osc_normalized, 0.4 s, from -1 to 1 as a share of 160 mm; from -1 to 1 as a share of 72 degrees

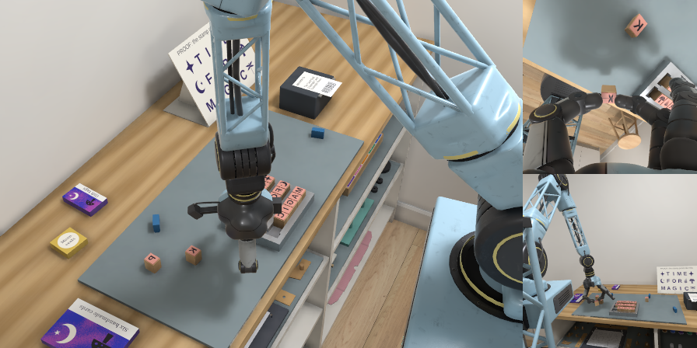R 492 -115 89, 2 -10 -99, 40 -91 10, 18, tips 0 -24 158, 30 105 171, 0 18 160, -30 107 171. Base. Camera 199 599 996, 26 -69 -67, -94 -35 0

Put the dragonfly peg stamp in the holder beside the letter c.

[-0.035, -0.256, -0.004, -0.023, -0.009, 0.283, 0.95, 0.000, 0.000, 0.000, 0.000, 0.000, 0.000, 0.000, 0.000, 0.000, 0.000, 0.000, 0.000, 0.000, 0.000, 0.000]
